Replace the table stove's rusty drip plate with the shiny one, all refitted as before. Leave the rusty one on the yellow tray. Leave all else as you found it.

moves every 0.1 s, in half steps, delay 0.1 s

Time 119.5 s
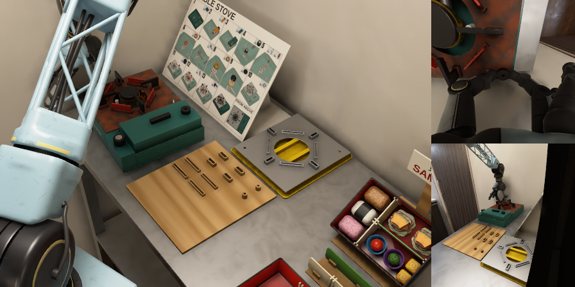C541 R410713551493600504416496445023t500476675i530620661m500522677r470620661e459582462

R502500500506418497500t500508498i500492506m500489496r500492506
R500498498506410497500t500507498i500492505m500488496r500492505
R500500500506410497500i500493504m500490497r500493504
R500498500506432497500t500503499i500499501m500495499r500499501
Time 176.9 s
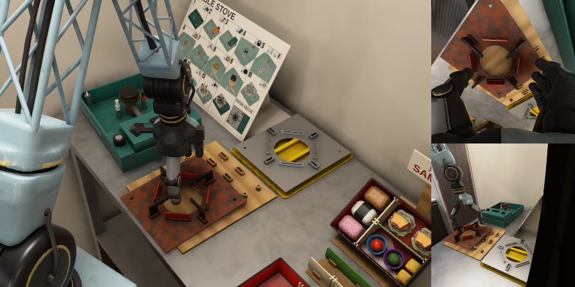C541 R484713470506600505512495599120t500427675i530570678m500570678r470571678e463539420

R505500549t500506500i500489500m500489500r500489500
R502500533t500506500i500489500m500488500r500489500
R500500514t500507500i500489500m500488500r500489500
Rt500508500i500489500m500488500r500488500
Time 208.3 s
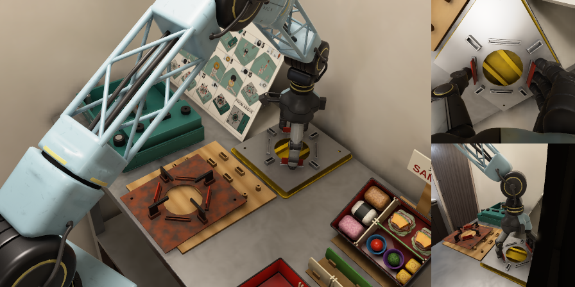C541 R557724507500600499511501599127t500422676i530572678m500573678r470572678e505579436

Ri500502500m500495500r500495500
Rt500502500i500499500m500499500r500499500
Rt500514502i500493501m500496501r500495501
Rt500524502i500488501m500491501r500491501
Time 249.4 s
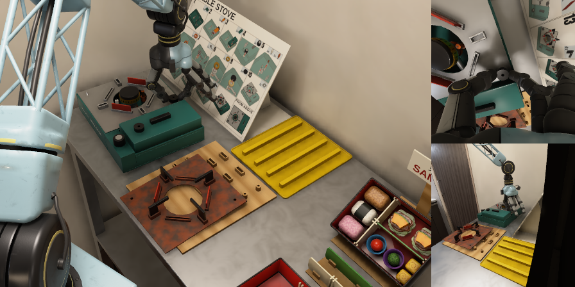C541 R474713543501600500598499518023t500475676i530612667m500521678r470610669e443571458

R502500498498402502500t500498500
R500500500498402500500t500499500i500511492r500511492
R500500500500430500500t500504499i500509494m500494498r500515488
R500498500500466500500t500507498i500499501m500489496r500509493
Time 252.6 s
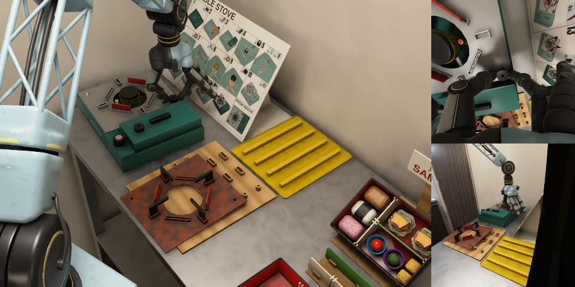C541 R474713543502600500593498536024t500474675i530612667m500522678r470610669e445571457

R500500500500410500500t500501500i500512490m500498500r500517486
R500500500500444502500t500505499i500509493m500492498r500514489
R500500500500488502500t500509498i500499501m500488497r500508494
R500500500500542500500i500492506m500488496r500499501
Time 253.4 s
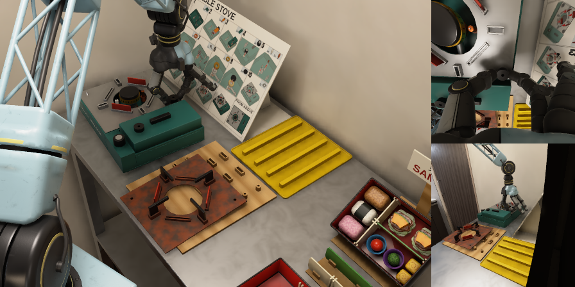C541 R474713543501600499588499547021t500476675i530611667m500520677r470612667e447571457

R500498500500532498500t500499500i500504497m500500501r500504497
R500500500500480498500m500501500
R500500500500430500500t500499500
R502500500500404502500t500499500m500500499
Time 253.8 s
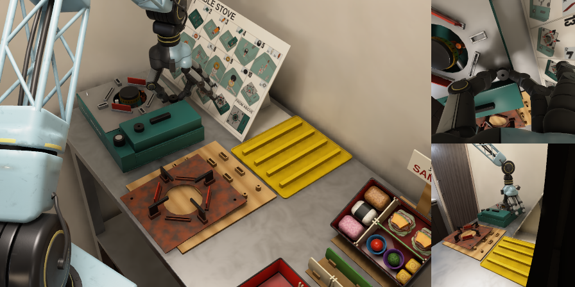C541 R473713543502600500597498523024t500475676i530611667m500522678r470613667e443571458

R502500500498400500500t500498500i500501500m500501499
R500500500498418500500t500503499i500511492m500496499r500510491
R498498500500452500500t500507498i500506496m500491498r500506495
R502498498500498500500t500509497i500496503m500487496r500499501
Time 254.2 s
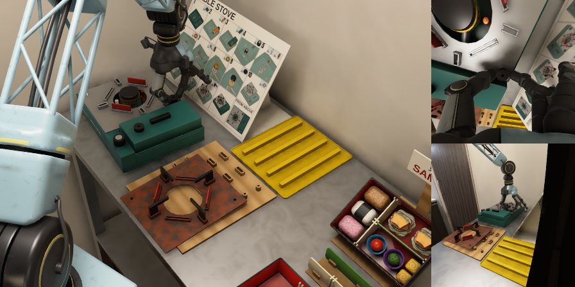C541 R474713543502600499557499582024t500474675i530619662m500522677r470618663e453570456

R500500498500552500500t500508498r500492506
R500500500502588500500t500508498i500492506
R500498500502600500500i500492505r500492506
R500498500502594500500t500506498i500495503m500492497
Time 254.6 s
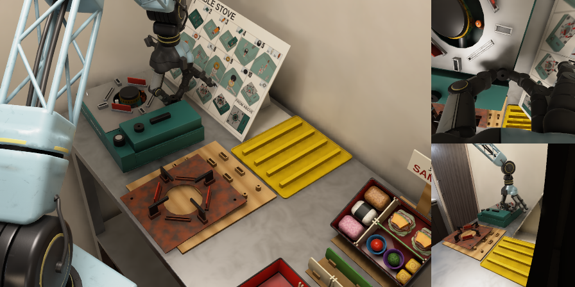C541 R474713543502600500586499552021t500476675i530612667m500520677r470612667e446571457

R500500500500564500500t500502499i500501499m500497499r500501500
R500498500500522500500t500499500i500505497m500501500r500503497
R500500500500468500500i500505497r500505496
R500500500500424500500t500499500r500505496
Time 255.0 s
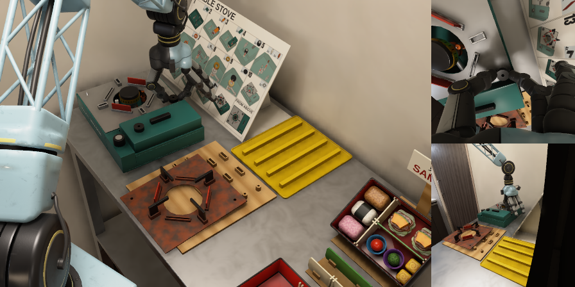C541 R474713543501600500599499517023t500475675i530611668m500521677r470610669e443571458

R500498498498404500500t500499500m500501500r500505496
R500498498498400500500i500505496m500502501r500507495
R500500500500422500500t500503499i500510492m500496499r500514489
R502500500500458500500t500506498i500503497m500490497r500510492
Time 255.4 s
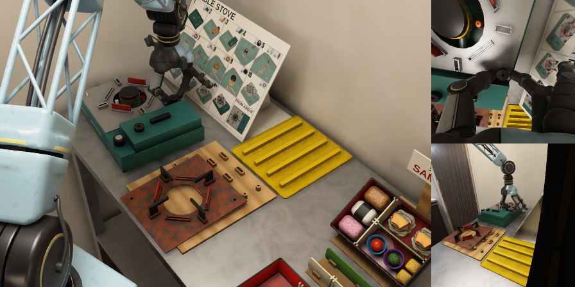C541 R473713543502600500562499578027t500474675i530616665m500524678r470613667e453570456

R500500500500484500500t500508498i500495504m500487496r500501499
Rt500508498r500493505
Ri500492506r500493505
Ri500492505r500496503
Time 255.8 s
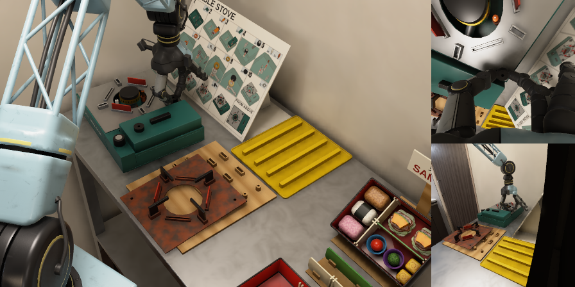C541 R474713543502600500552499585021t500476675i530615665m500520677r470614666e454570456

Ri500493505m500489497r500499500
R500498498500526502500i500493504
R500498500500566500500
R500500500500592500500i500498501m500489496r500503498
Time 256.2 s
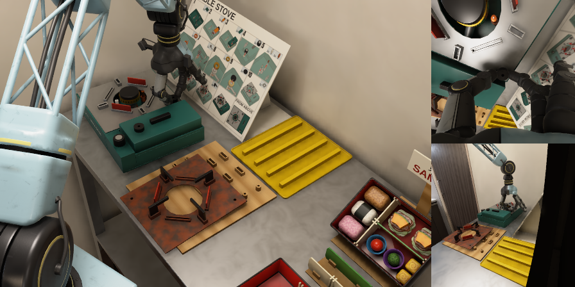C541 R474713543501600500564499576021t500476675i530605672m500520677r470604673e451570456

R500500500502598500500t500508498i500496502
R500500500502588500500t500505499i500497501m500493498r500503498
R500498500500556500500t500501500i500499500m500498500r500501500
R500500500500512500500t500499500i500502499m500501500r500499500
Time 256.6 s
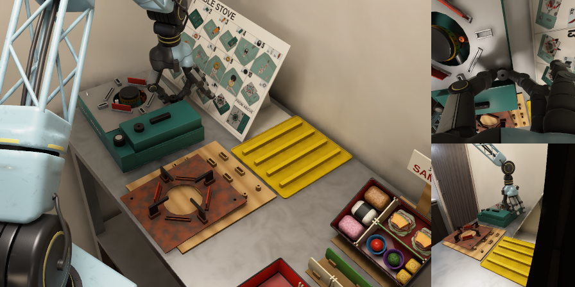C541 R474713543501600500597499525021t500476675i530601674m500520677r470604673e444571458

R500500500500458500500
R500500500500418500500t500499500m500501500r500498501
R500500500500402500500t500499500r500498502
R500500498498402500500i500520486r500514491
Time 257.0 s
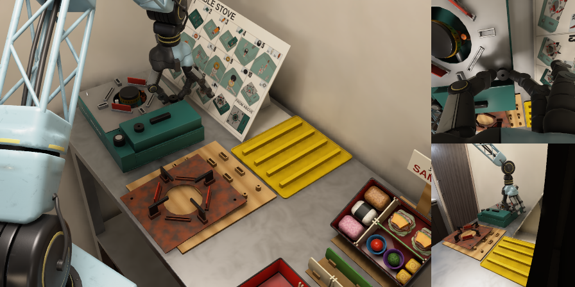C541 R474713543501600500589499546025t500474676i530603673m500522678r470602673e447570457

R500498498498430500500t500504499m500494498r500521485
R500500500500468500500t500508498i500509494m500489497r500514490
R500500500500522500500t500509497i500497502m500487495r500502498
R500500500500570500500i500492506m500488496r500494505
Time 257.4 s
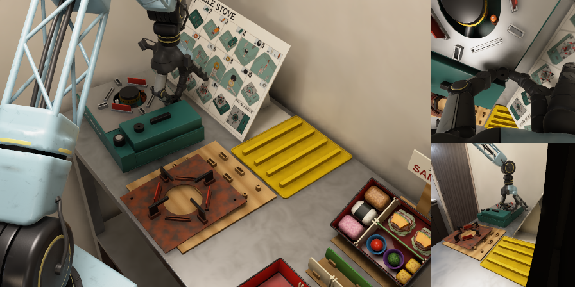C541 R474713543502600500554499584022t500475675i530620661m500521677r470619662e453570456

R500500500502594500500t500508498i500493505m500488496r500493505
R500498500502600500500i500492505r500492505
R500498500500584500500t500504499i500497502m500493498r500497502
R500500502500548500500t500501500i500503498m500499500r500504497
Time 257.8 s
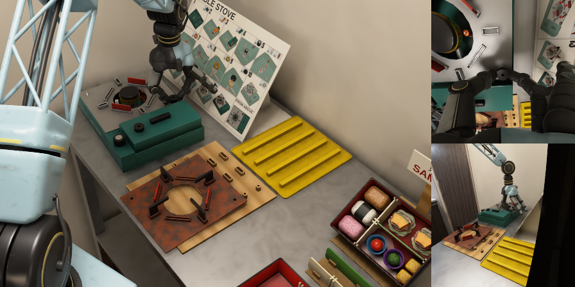C541 R474713543501600500593499536021t500476675i530611668m500520677r470611668e446571457

R500500500500502500500t500499500m500501500r500506496
R500500500500448500500i500504497
R500500500500412500500t500499499m500501499
R500498500500400500500t500499499
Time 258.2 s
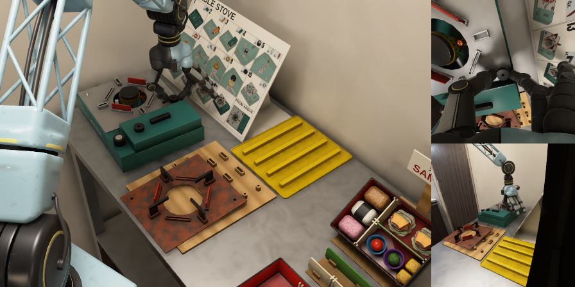C541 R474713543501600499595499532024t500475676i530613666m500522678r470614666e445571458

R500498500500406500500t500501500i500511491m500498500r500510492
R500500500500436500500t500505499i500508494m500493499r500507494
R502500498500478500500t500508498i500498501m500489497r500500499
R500500498500532500500t500509498i500492506m500488496r500493506
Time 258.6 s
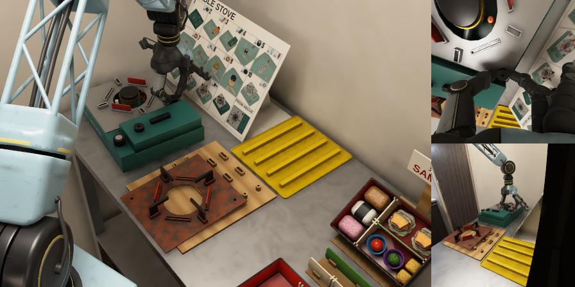C541 R474713543502600500556499583024t500475675i530621660m500521677r470622660e453570456

R500500498500578500500r500494505
R500500500500596500500i500492505r500496503
R500500500500600500500i500492505r500496503
R500500500502578500500t500503499i500498501m500495498r500499500
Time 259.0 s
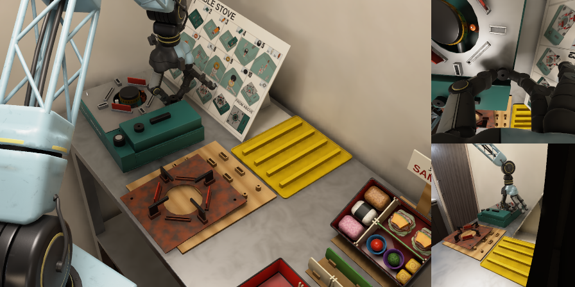C541 R473713543501600500587499550021t500476675i530613666m500521677r470612667e447571457

R500500500502542500500t500500499i500505497m500500501r500503498
R502498500500488500500t500499500m500501500
R502500500498436500500t500499500
R502500498498408500500t500499500m500501499
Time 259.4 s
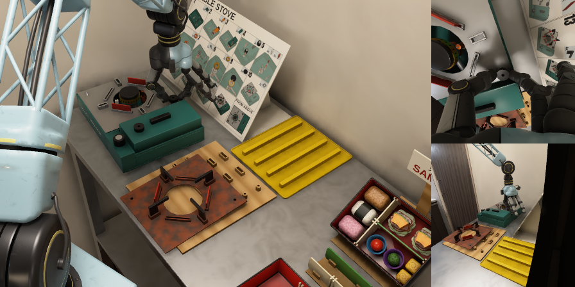C541 R474713543501600500596499528024t500475675i530614666m500522678r470612668e446571457

R500500498500402500500t500498500m500501500
R500498500500412500500t500502500i500510492m500498500r500511490
R500498500500444500500t500505499i500506495m500492498r500509492
R500500500500488500500t500509497i500496502m500488496r500503497
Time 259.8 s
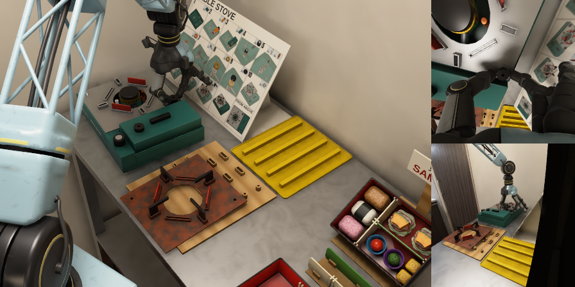C541 R474713543502600500562499579026t500473676i530616664m500523678r470615666e452570456

R498500500500542500500i500492506m500488496r500497502
R500500500500582500500t500508498i500492506r500495503
R500500500502598500500i500492505r500497502
R500498500502598500500t500506498i500494504m500490497
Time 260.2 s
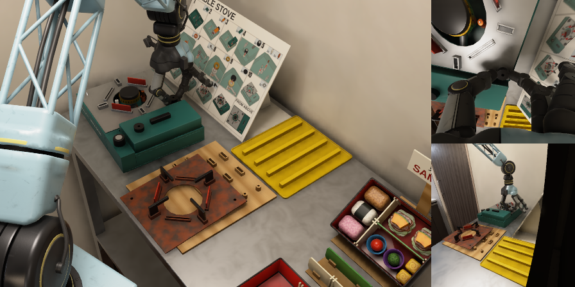C541 R474713543502600499578499563021t500476675i530613666m500520677r470610669e449570457

R500498500500570500500t500503499i500499500m500496499
R500500502500532500500t500500499i500505497m500500499r500505497
R500500500500480500500t500499500m500501500
R500500500500430500500t500499500
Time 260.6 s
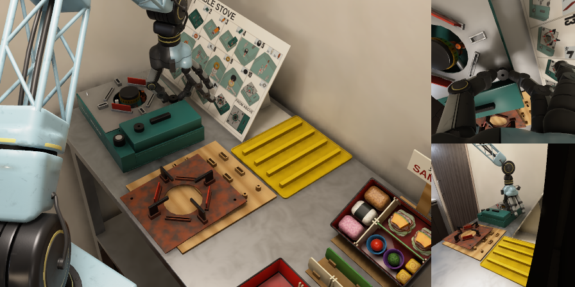C541 R474713543501600500598499518023t500475675i530611667m500522677r470607671e444571458

R502500500500404500500t500499500m500501500r500503498
R500498498500400500500t500498500
R500498498500418500500t500502500i500511492m500497500r500515488
R500500500500452500500t500506499i500506496m500492498r500511491
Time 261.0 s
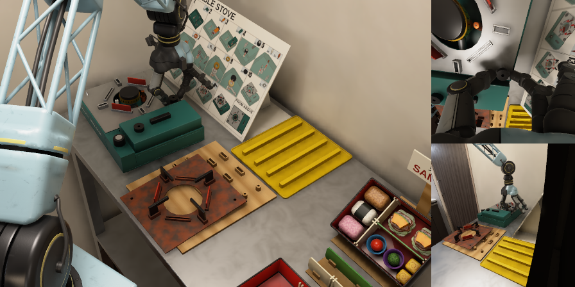C541 R474713543502600500571499571027t500473675i530613666m500523677r470610669e451570456

R500500500498480500500t500509498i500496503m500487496r500504497
Ri500492506m500489496r500494504
R500500500500500500500t500508498i500493505m500488496r500492506
Ri500498502r500492506
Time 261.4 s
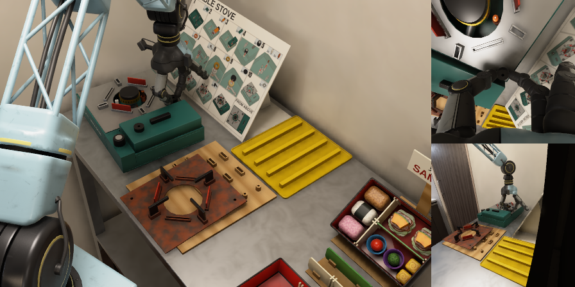C541 R474713543502600499553500585021t500476675i530612667m500521677r470618663e454570456

Rr500492505
R500500500500518500500i500501499r500492505
R500500500500558500500
R500500500502588500500i500497502r500493504
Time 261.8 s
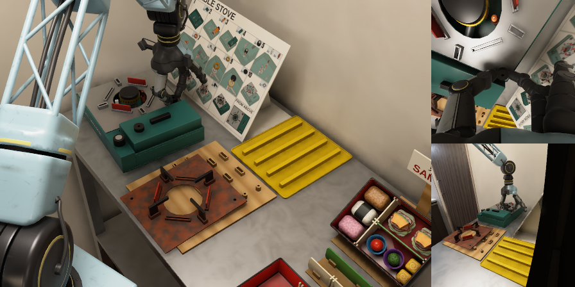C541 R474713543502600500557499582021t500476675i530609670m500520677r470607670e453570456

R500500500502598500500i500495503
R500500500502594500500t500506498i500496502m500491497r500497502
R500500500500564500500t500502499i500501499m500497499r500502499
R500500500500522500500t500499500i500504497m500501500r500504498
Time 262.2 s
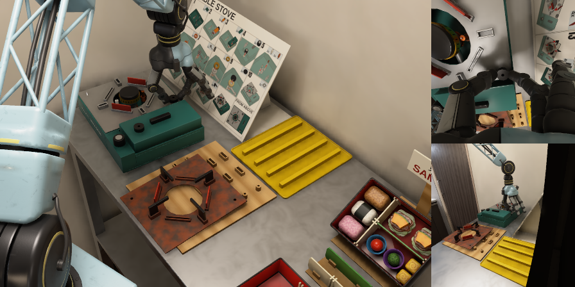C541 R474713543501600500596499527021t500476675i530604672m500520677r470601674e444571458

R500500500500468500500i500504498
R500500500500422500500t500499500
R502500500500402500500t500499500m500501500r500501499
R500500500498402500500i500504497m500502500r500507496
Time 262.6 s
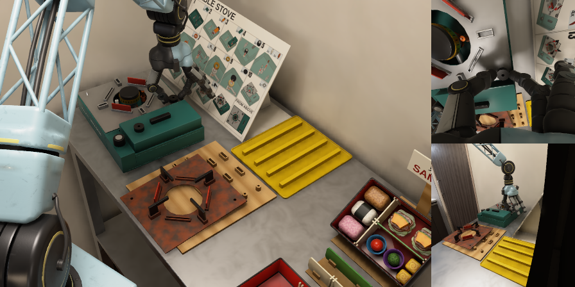C541 R473713543501600500590499543025t500475675i530609669m500523677r470604672e447571457

R500498498498424500500t500503499i500514489m500496499r500519486
R500498498500458500500t500507498i500510492m500491497r500511492
R500500500502510500500t500509497i500500499m500487496r500503497
R500500500500562500500t500508498i500492506r500496503
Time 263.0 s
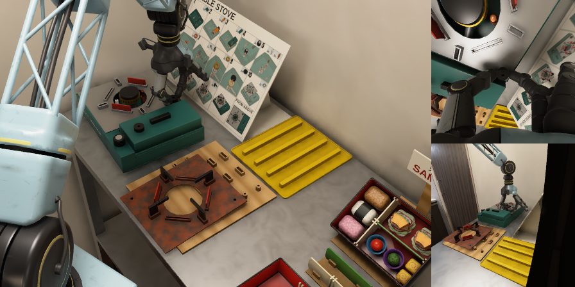C541 R474713543502600500555499584022t500476675i530619662m500521677r470616664e453570456

R500500500500592500500i500492506r500496503
R500500500502600500500i500492505r500498502
R500498500502590500500t500505499i500496502m500493498
R500500500500556500500t500501500i500503498m500498500r500502499
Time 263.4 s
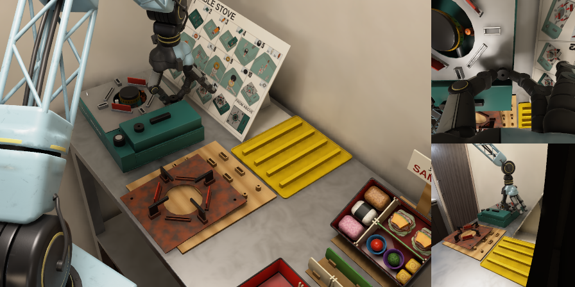C541 R474713543501600500595499532022t500476675i530608669m500521677r470609669e444571458

R500500500500512500500t500499500i500506496m500501500
R502500500500458500500
R500500500500418500500t500499499m500501499
R500500500498402500500t500499500
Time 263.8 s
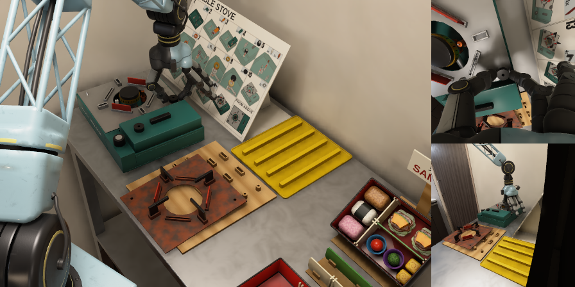C541 R474713543501600500596499529024t500475675i530613666m500522677r470610669e445571458

R500498498498402500500i500511491m500501500r500510492
R502498500500430500500t500503500i500509493m500495500r500514489
R502500500500468500500t500507498i500501500m500490498r500509493
R498500500500520500500t500509498i500492506m500488497r500500499
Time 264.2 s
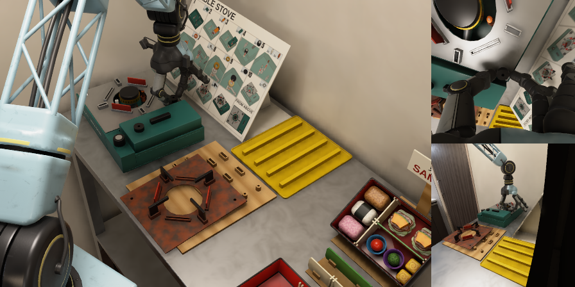C541 R474713543502600500555499583024t500474675i530621659m500522677r470617663e453570456

R500500500500570500500i500492506r500493505
R500500500502594500500t500508498i500492506m500489497r500492506
R500500500502600500500i500492505r500492505
R500500500502584500500t500504499i500496502m500494498r500497502
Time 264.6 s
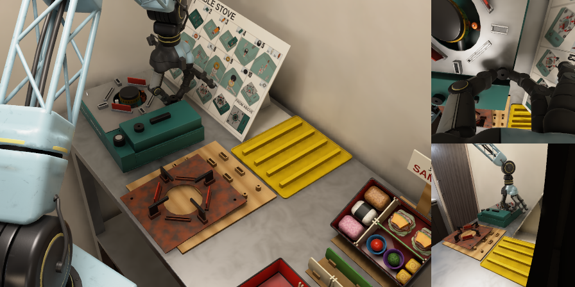C541 R474713543501600500585499553021t500476675i530613666m500520677r470613666e448570457

R500500502500550500500t500501500i500503498m500499500r500504497
R500500500500502500500t500499500i500506496m500501500
R500500500500446500500
R500500500500410500500t500499500m500501500
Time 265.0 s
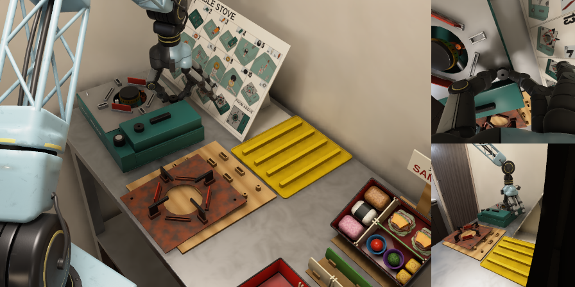C541 R474713543501600500598499519023t500475676i530612667m500522678r470613666e443571458

R500500500498400500500t500498500
R500500500498406500500t500501500i500511491m500499500r500510492
R500500500500438500500t500505498i500508494m500493498r500507494
Rt500509498i500499501m500488497r500498501
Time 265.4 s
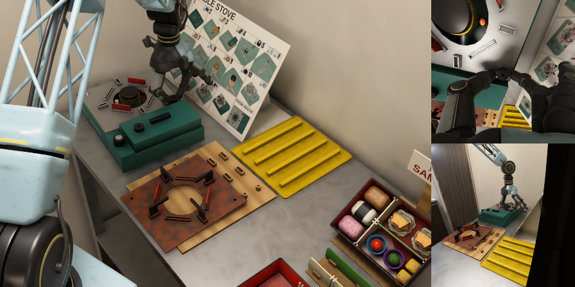C541 R473713543502600499559499581026t500474676i530619662m500523678r470619662e453570456

R500498498500532500500t500509497i500492506m500488496r500492506
R500500498500578500500r500492506
R500500500500598500500t500508498i500492505m500488496r500492505
R500498500502600500500i500492505m500489496r500493505
